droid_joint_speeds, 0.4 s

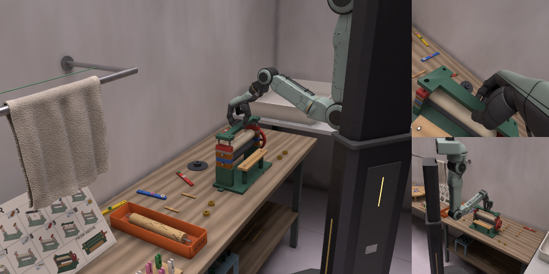R joints -29 -8 121 6 -75 -12, 438 242 251, 3 -1 -100, 76 65 1, 25, tips 20 34 149, 30 78 150, 8 78 150, -14 52 68. Torso joints 829. Base. Camera -1041 852 866, 88 -27 -39, -31 -95 -3

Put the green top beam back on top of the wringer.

[0.00, -0.02, -0.08, 0.00, 0.10, -0.01, 0.91, 0.000, 0.000, 0.000, 0.000, 0.000, 0.000, 0.000, 0.000, 0.000, 0.000, 0.000, 0.000, 0.000, 0.000, 0.000, 0.000]
